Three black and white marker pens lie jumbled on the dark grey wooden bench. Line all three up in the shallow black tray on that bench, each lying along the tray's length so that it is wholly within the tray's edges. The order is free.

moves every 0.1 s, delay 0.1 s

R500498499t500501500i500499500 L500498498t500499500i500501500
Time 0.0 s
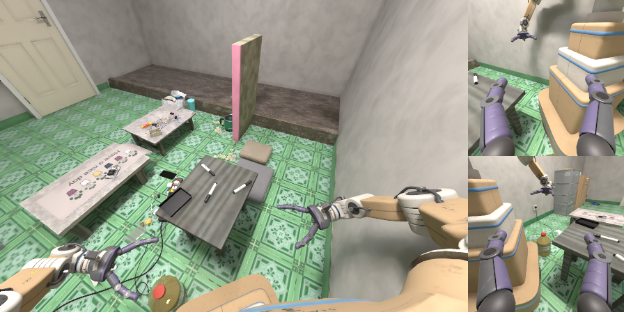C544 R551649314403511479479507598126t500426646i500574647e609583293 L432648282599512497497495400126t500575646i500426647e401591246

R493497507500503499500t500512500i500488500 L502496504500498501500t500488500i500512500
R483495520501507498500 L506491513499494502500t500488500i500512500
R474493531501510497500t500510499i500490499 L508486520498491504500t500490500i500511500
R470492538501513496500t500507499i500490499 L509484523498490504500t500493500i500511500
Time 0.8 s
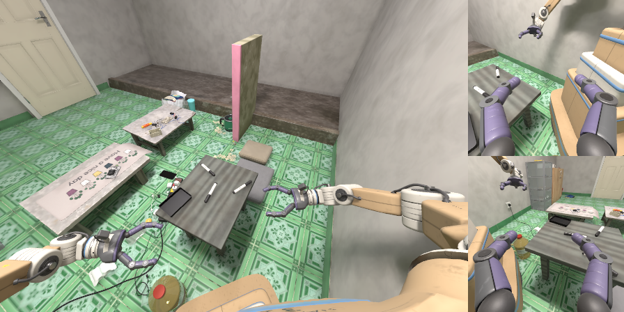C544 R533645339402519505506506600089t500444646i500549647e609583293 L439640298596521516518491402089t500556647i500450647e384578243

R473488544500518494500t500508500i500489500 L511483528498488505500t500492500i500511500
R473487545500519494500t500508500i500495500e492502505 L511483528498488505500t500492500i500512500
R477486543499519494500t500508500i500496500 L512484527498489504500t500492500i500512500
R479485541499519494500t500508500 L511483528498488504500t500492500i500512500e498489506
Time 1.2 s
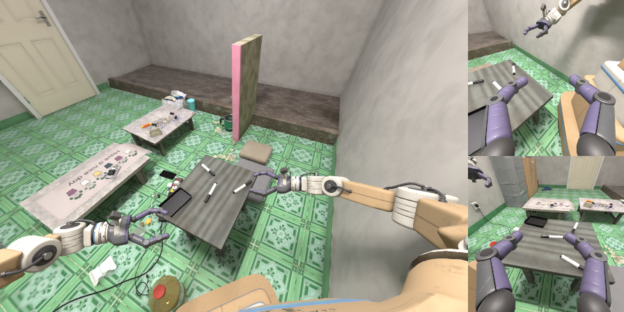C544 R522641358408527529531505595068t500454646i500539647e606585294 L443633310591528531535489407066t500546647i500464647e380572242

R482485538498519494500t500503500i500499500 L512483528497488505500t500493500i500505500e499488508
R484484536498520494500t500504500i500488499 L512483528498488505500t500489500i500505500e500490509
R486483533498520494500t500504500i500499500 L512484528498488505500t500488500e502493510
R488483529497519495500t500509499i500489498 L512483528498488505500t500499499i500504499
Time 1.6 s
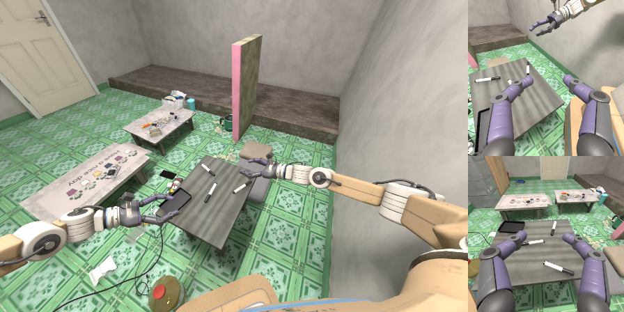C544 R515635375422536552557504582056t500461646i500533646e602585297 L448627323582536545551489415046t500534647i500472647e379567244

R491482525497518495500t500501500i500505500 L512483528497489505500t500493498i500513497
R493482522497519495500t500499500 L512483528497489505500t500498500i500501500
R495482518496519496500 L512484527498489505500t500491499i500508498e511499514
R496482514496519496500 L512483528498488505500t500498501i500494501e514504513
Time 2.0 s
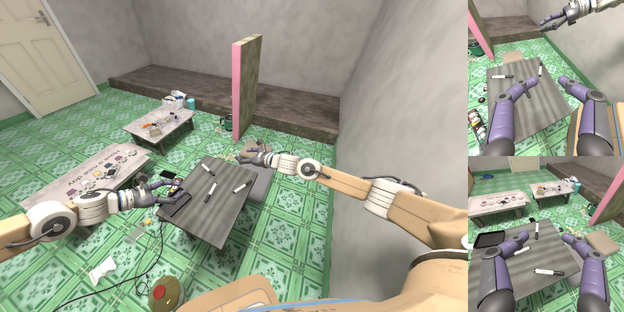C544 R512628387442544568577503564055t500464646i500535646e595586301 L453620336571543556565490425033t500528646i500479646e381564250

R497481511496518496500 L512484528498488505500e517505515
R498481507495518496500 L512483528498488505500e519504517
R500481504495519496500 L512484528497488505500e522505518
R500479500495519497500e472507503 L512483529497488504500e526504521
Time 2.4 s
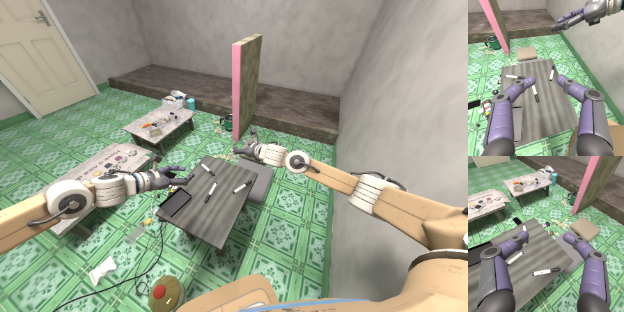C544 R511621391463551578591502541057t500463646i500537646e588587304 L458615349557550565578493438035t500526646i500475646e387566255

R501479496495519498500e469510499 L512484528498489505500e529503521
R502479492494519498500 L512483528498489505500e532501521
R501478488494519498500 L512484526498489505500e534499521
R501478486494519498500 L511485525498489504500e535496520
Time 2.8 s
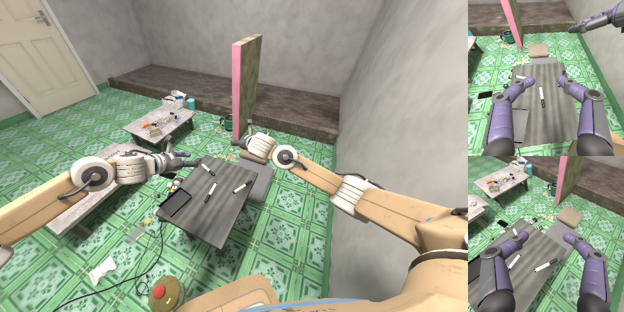C544 R512613390487559580599502515057t500463646i500537646e577589305 L463608362543556571587496451036t500526646i500474646e399567264

R501478482495518498500 L510486522498490504500e534494518
R501477479495518499500 L509487520498491504500e533493516
R501482483496513499500 L506491513499494503500e525495511
R500491492498506499500 L503495504
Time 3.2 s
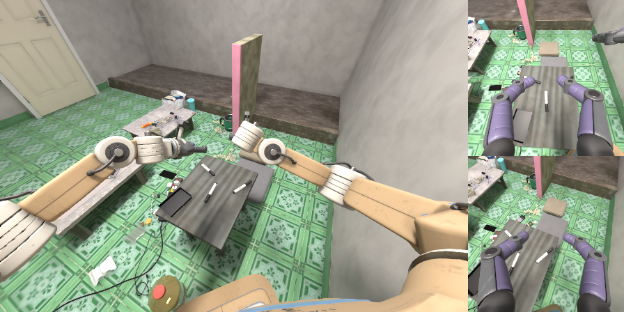C544 R513604382507565576599501490057t500463646i500537646e569585310 L466604371530560574593499463036t500526646i500474646e413565271

hold
L500499499
hold
hold
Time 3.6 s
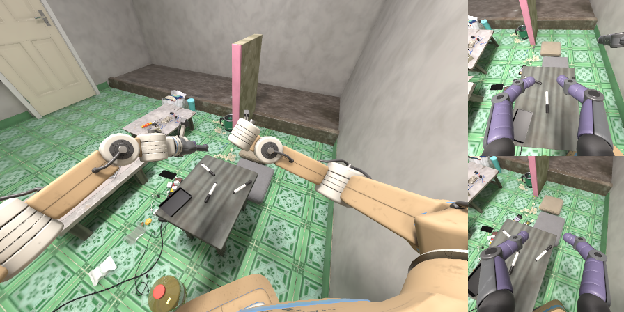C544 R513603381510565575599500487057t500463646i500537646e567583311 L467603372528560575593500464036t500526646i500474646e415564272

hold
L499498498
R499497499 L499497497
hold
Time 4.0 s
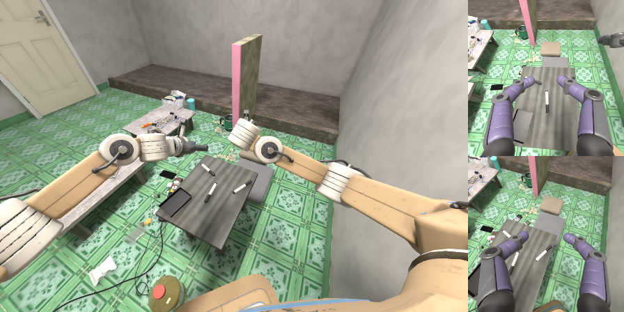C544 R513603381510565575599500487057t500463646i500537646e567583311 L467603372528560575593500464036t500526646i500474646e415564272

R500498498
L500498498
hold
hold
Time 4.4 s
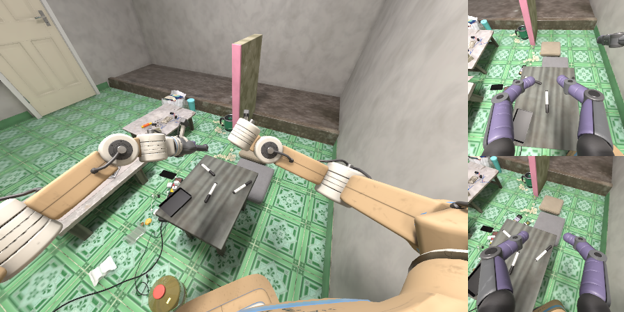C544 R513603381510565575599500487057t500463646i500537646e567583311 L467603372529560575593500464036t500526646i500474646e415564272

R500500499 L499500499
R500504499e497505500 L499504499e504511500
R500508499e497510501 L500508498e506521499
R500512499e497514502 L500513498e506525499
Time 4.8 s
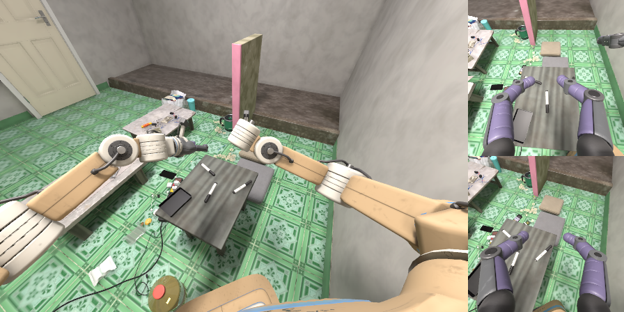C544 R513604381510565575599500487057t500463646i500537646e567583311 L466603371528560575593500464036t500526646i500474646e415565272

R500514499500500500500e498516502 L500515499e505526499
R500519499e498519502 L500519498e505529499
R500522499e498521502 L500521498e505531499
R500525499e499523502 L500525498e506533499
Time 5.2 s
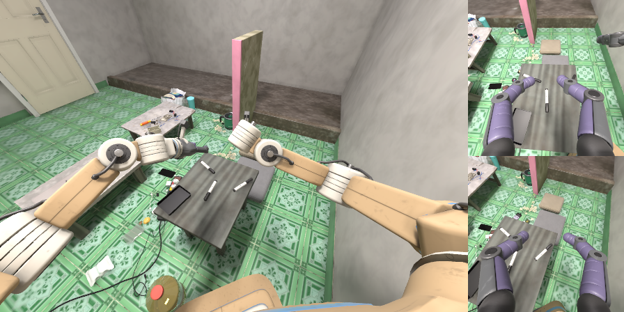C544 R514604380510566575599500487057t500463646i500537646e568582310 L467604370529560575593500464036t500526646i500474646e418569270

R500523499500500500500e499523502 L500524499e506531500
R500520499e498522503 L500520499e504528501
R500520498e498522503 L500520499e504527501
R500520498e499522503 L500520498e504527501
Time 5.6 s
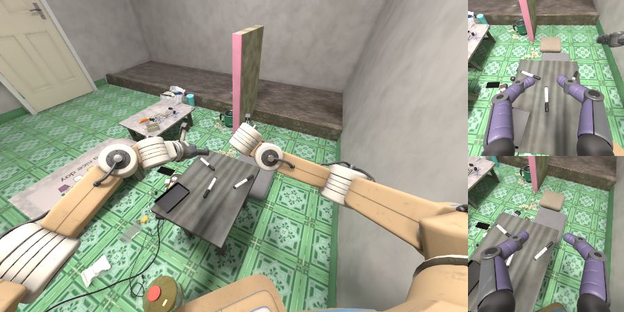C544 R514605378510566575599500487057t500463646i500537646e569582309 L468605368529560575593500464036t500526646i500474646e420574267

R500520499e498522503 L500519499e504526501
R500519499e498522503 L499519499e503526502
R499519499e498522503 L500520499500500500500e503527501
R499518499e498522503 L500519498e503526502
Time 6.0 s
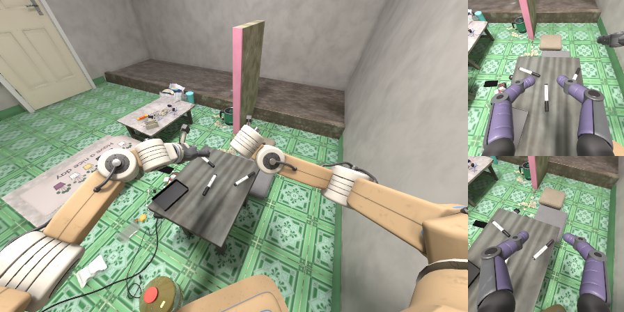C544 R515605376510566574599500487057t500463646i500537646e570582309 L468605366528560575593500464036t500526646i500474646e421576265

R500520499e499522503 L500520498e503527501
R500520499e499522503 L500519499e503526501
R500519499e498521504 L500519499e503525502
R500519499e499521504 L499519499e503525501
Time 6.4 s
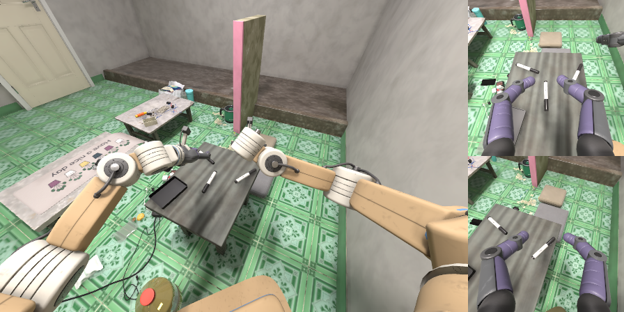C544 R516605373510566575599500487057t500463646i500537646e571582308 L469605364529560574593500464036t500526646i500474646e423579263

R500519499e499522503 L499520499e503526501
R500519499e498522503 L500519499500500499500e503526502
R500519499e498522504 L500520499e504526501
R500519498e499522504 L500519498500500500500e504526501
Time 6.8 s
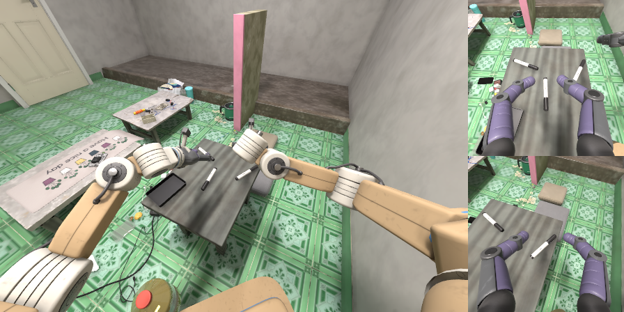C544 R517605371510566574599500487057t500463646i500537646e573581307 L470605361529560574593499464036t500526646i500474646e425581260

R500518499500500500500e498521504 L500518498e503525502
R500520499e498522504 L500520499e503526502
R500520499e499522504 L500520499e504526501
R500519499e499522504 L500519499e504526501
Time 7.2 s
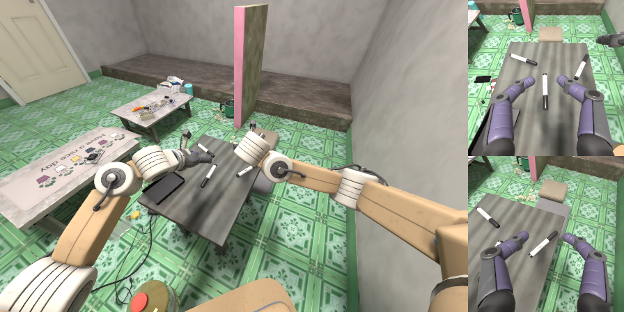C544 R518605368510566574599500487057t500463646i500537646e574581307 L471605358529561574593499464036t500526646i500474646e427584257

R500518499e498522504 L500518499e504526502
R499518499e498522504 L500518499e504526502
R499519499e499522504 L500519499e504526501
R500519499e499521505 L499518499e504526501
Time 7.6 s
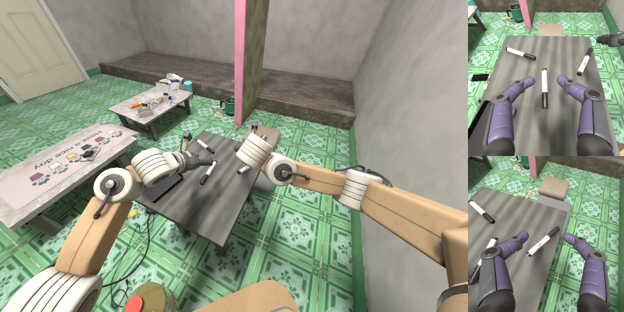C544 R519604365510566574599500487057t500463646i500537646e576581306 L472604355529561574593499464036t500526646i500474646e430586255

R500518499e499522505 L499518499e505526501
R500518499e499522505 L500519499e506527501
R500519499e499522504 L500519499e506527500
R500520499e499523504 L500519499e506527500
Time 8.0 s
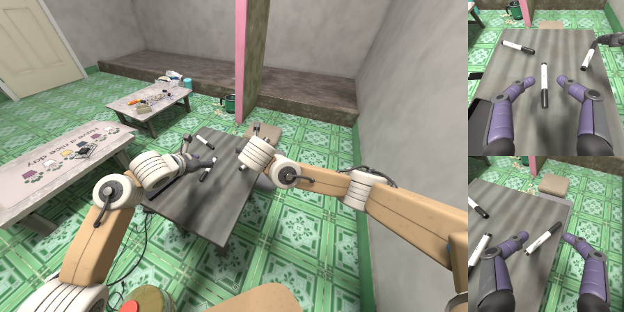C544 R520604361510566574599500487057t500463646i500537646e577580305 L473603352529561574593499464036t500526646i500474646e433588251

R500517500e499522505 L500517499e507526501
R500514500e499521506 L500515499e509526501
R500510499e498520506 L499511500e509524502
R500507499e498514504 L500506500e509517501
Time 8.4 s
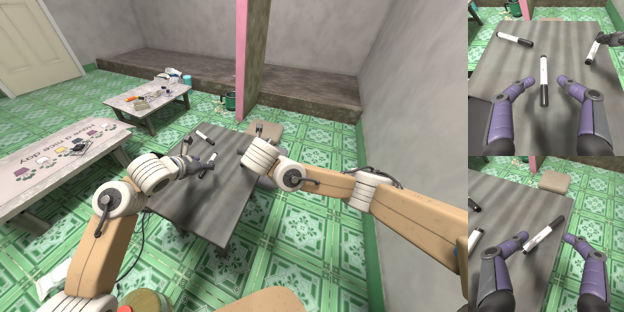C544 R521601358510566574599500487057t500463646i500537646e579579304 L475602348529561574593499464036t500526646i500474646e438590248

R499503500501500500500e499508501 L500502499501500501500e508509498
R500499499 Le505503497
hold
R500500499
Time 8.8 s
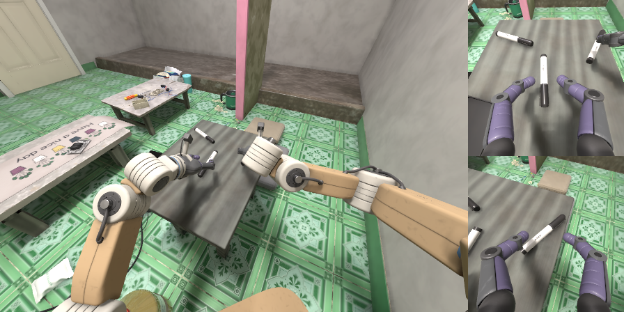C544 R522600357510565575599500487057t500463646i500537646e579579304 L475599347528560575593500464036t500526646i500474646e442592246

hold
hold
R500507506 L501508507
R500516513 L502516514500500499500t500494500i500505500
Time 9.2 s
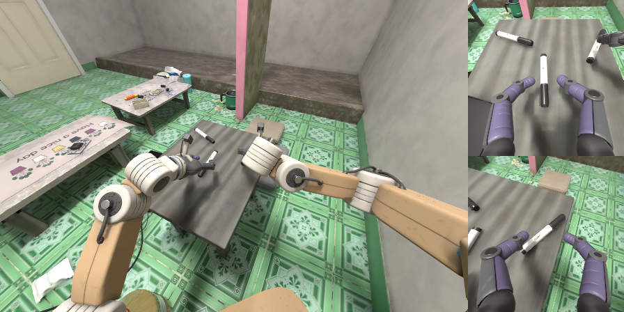C544 R522600358510566575599500487057t500463646i500537646e579580304 L475600348528560575593500464036t500526646i500474646e442592246

R499520514 L501520515
R500519511t500505500i500495500 L502520513t500494500i500505500
R500515507 L501516508t500494500i500505500
R500511504t500501500i500499500 L501511504t500494500i500505500
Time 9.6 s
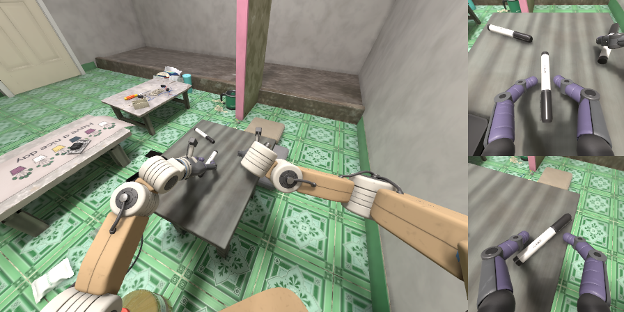C544 R522609363510566575599500486053t500466646i500535646e579582302 L476609354529560574593499464024t500520646i500479646e440590248

R500506502t500504499i500494499 L501506502t500494500i500505500
Rt500500501i500499500 L500501500t500494500i500505500
Rt500504499i500494499 Lt500494500i500505500
Rt500504501i500496501 Lt500496498i500506498
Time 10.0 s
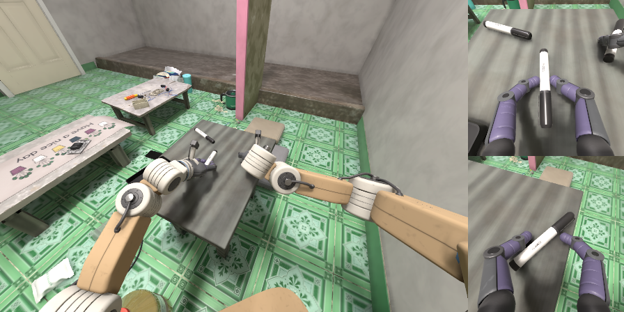C544 R522611364510566575599500487047t500468646i500531646e579583301 L476611355529560575593500464014t500513647i500483647e440590249

Rt500512500i500489501 L500499499t500493496i500512495
Rt500511501i500489501 Lt500490494i500517492
Rt500508500i500492500 L500499499i500516493
Rt500505499i500493498 Lt500489495i500516493
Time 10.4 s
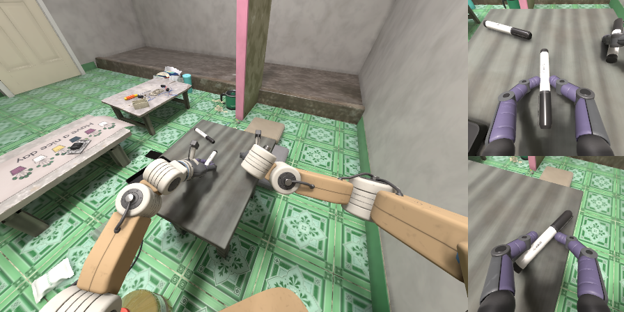C544 R522611364510566575599500487025t500480646i500521647e579583301 L476612355529560575593500464011t500513646i500485646e440590249

Rt500503500i500496500 Li500516494
Rt500504499i500495499 Lt500489496
Rt500507497i500490496
Rt500510496i500485494
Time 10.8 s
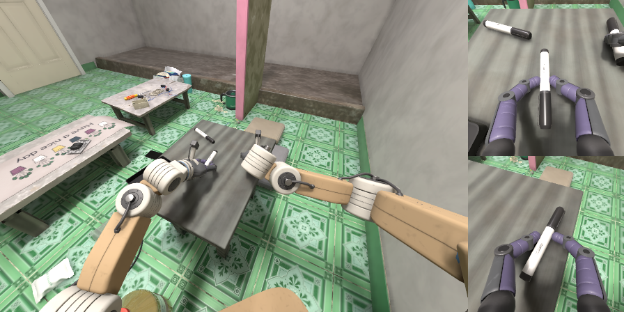C544 R522611364510566575599500487017t500483646i500517646e579583301 L476612355529560575593500464011t500512646i500485646e440590249

Rt500508497i500487495
Rt500508497i500487495 L500499499
Rt500509497i500487495
hold
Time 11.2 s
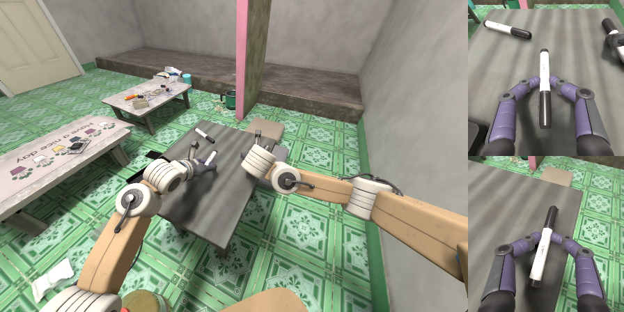C544 R522611364510566575599500487013t500485645i500514645e579583301 L476612355529560575593500464011t500512646i500484646e440590249

hold
hold
Rt500507497i500488495
Rt500506498i500489496 L499500500
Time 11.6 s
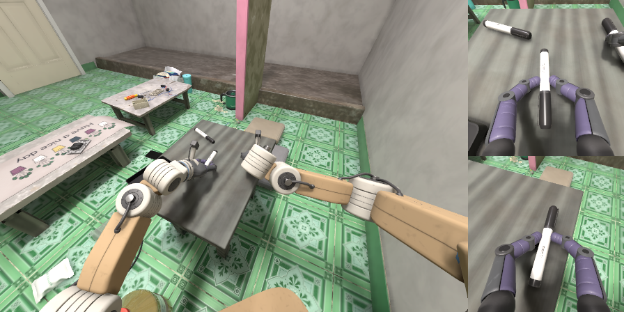C544 R522611364510566575599500487012t500486645i500514645e579583301 L476612355529560575593500464011t500512646i500484646e440590249

hold
hold
Rt500506498i500490496
Ri500490497
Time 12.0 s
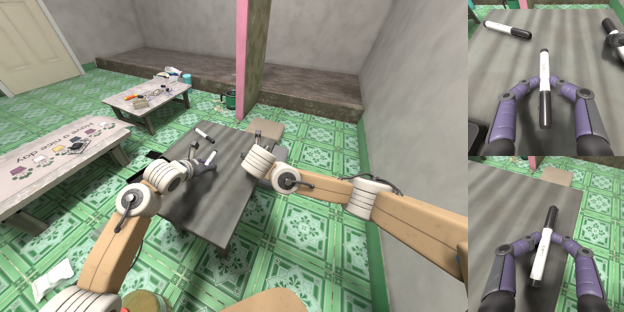C544 R522611364510566575599500487013t500486645i500515646e579583301 L476612355529560575593500464011t500512646i500484646e440590249

Rt500504499i500493498
Rt500501499i500497499
Rt500499500i500501500
Rt500497500i500503500
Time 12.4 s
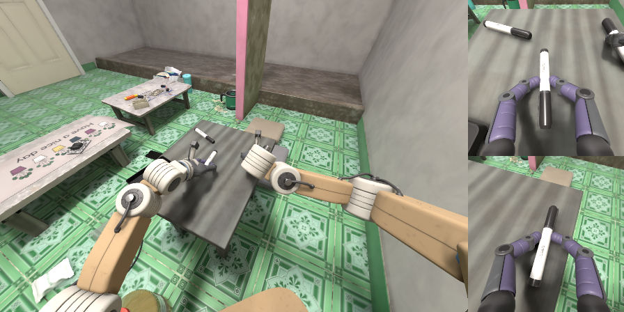C544 R522611364510566575599500487014t500485645i500515646e579583301 L476612355529560575593499464011t500512646i500484646e440590249

hold
hold
R499498499500501500500t500498500i500501500
R499498499500507500500i500502500
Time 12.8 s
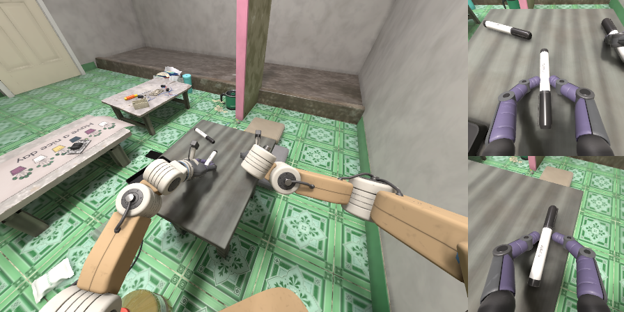C544 R522611364510566575599500487019t500482645i500518646e579583301 L476612355529560575593499464011t500512646i500484646e440590249

R498498500500513500500t500504501i500497501
R498497500500516500500t500504501
R498497499500515500500t500504500i500496500
R499497499500510500500t500506500i500494500
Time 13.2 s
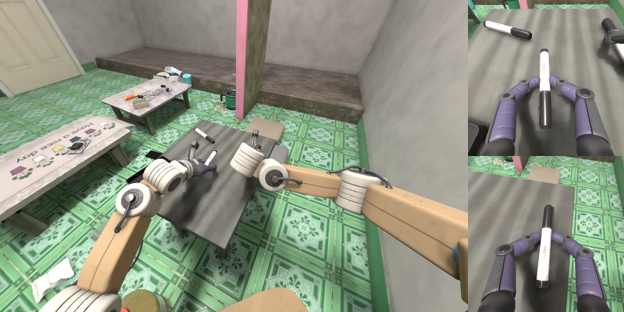C544 R521611364523566572595500469016t500484646i500516647e573580304 L476612355529560575593499464011t500512646i500484646e440590249

Rt500503499i500496499
R500499499t500506497i500490496
Rt500509495i500484492
Rt500511495i500483492
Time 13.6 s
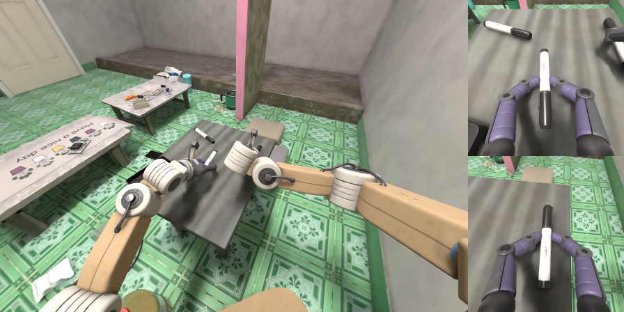C544 R521611364528566570593500463012t500486646i500515647e569579305 L476612355529560575593499464011t500512646i500484646e440590249

Ri500484493
hold
hold
R492488496500498500500 L492488497501500502500
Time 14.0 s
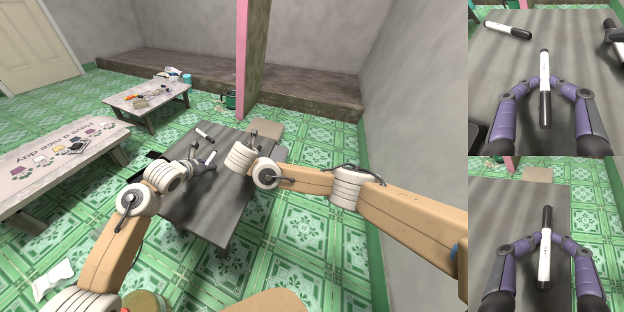C544 R521611364528566570593500463011t500486646i500514646e569579305 L476612355529560575593499464011t500512646i500484646e440590249

R482478491500496500500 L483478495502502504500
R470477486500492500500 L471476491504504507500e485500500
R462483482500487500500 L461481488505506511500e478502497
R458489481500485500500 L455487486506508513500
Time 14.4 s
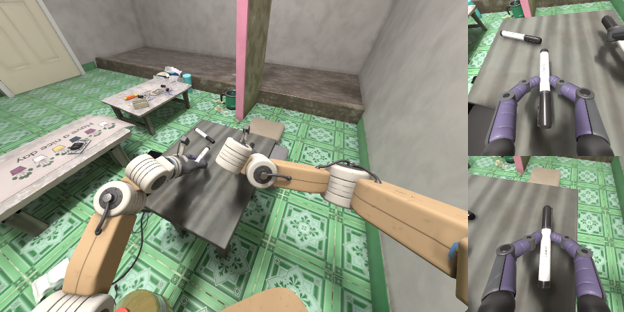C544 R512604360521566572596500472011t500486646i500514646e565577306 L467604353527559576592509461011t500512646i500484646e437591248

R457493480500485500500 L454491486506508514500
R457496480500485500500 L453494485507508514500
R456498480500485500500 L452496485508508513500
R458500481500485500500 L454499486508508512500
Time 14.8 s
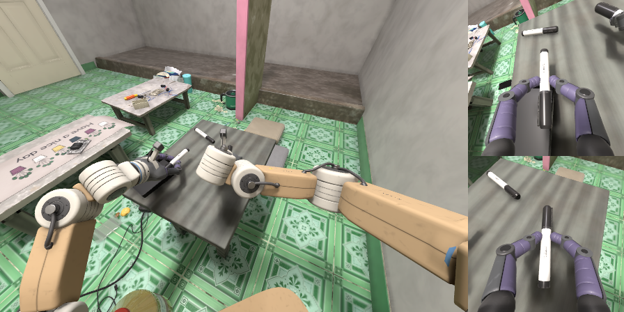C544 R493602352505566575600500494011t500486646i500514646e557577304 L448601347524556579583531453011t500512646i500484646e427593244

R460502481500486500500 L456501487507507512500
R465505483500489500500 L463504488505505509500
R473506487500493501500 L471506490503503505500
R486504493 L485504495502502502500
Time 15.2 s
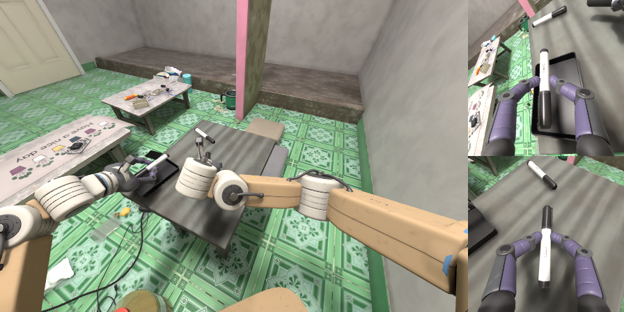C544 R477604345492566575599499511011t500486646i500514646e548579301 L430603342523553582573547449011t500512646i500484646e416595238

L495500498
hold
hold
hold
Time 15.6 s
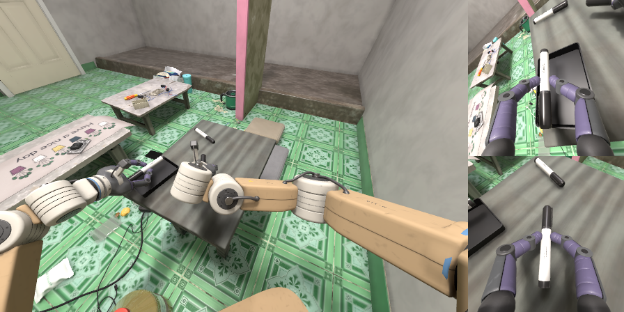C544 R474605344490566574599500513011t500486646i500514646e546579300 L428604341524552582571548449011t500512646i500484646e413595235

hold
hold
R502498500 L502498500
hold
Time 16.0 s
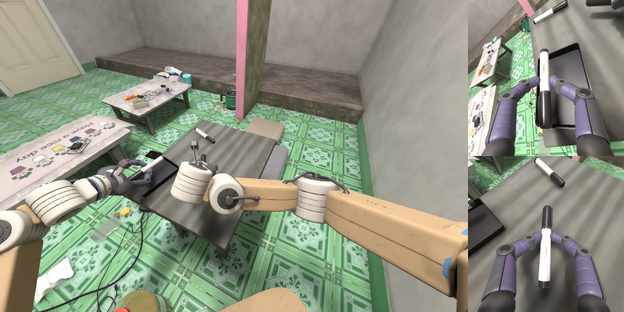C544 R474605344490566574599500513011t500486646i500514646e546579300 L428604341524552582571548449011t500512646i500484646e413595235

hold
hold
R500507499 L496498505
R500514499 L492500510
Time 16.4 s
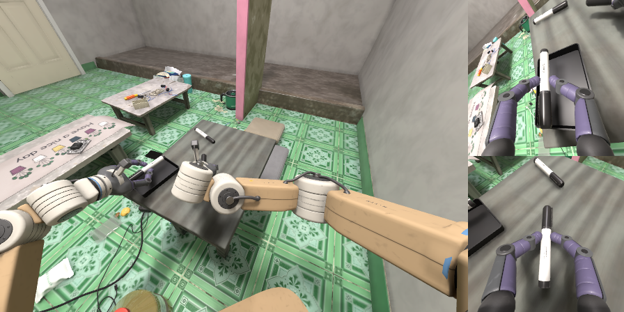C544 R475605344490566574599500513011t500486646i500514646e546579300 L428604342524552582571548449011t500512646i500484646e413595236

R501515500 L493506509
R501510500t500508497i500488496 L497511504500500501500
R501505499t500503499i500496499 L499511500
Rt500499500i500501500 L500508499t500492497i500513495
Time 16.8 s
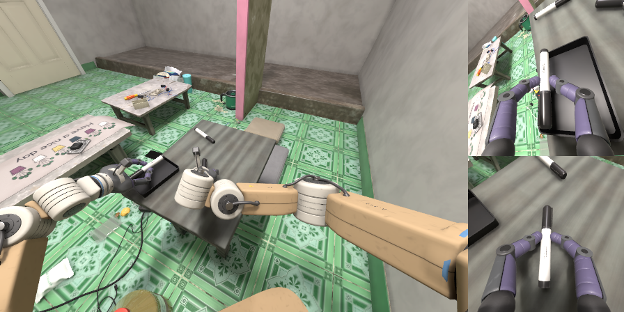C544 R474611344490566574599500513011t500486646i500514646e547581299 L425607345524552582571548449011t500512646i500484646e412594237

Rt500497500i500503500 Lt500497499i500505499
Rt500497500 L501498499t500501500i500499500
Lt500503500i500497500
hold
